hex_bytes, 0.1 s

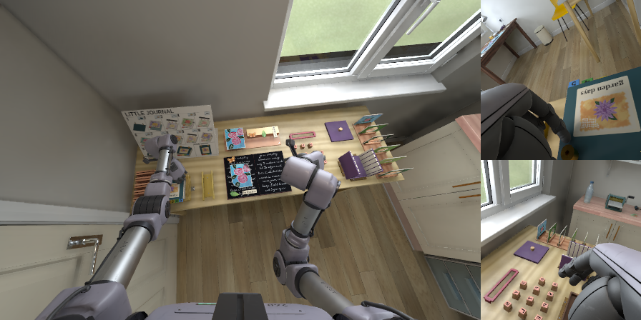R 234 571 237, -8 90 42, 98 0 17, 96, tips 15 -12 123, 26 105 124, 5 106 125, -16 106 122, -40 102 103. L -327 835 229, 0 100 0, -58 0 82, 13, tips 16 -27 124, 22 -66 125, 5 -43 70, -12 -41 61, -27 -39 55. Base. Camera 1722, 0 93 37, 100 0 0

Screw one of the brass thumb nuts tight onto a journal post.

8008008008008008000008008008008008008008008008008008008008008008007FE7FF7F5800800730DB9800800800800800800800800800800800800800800800800800800
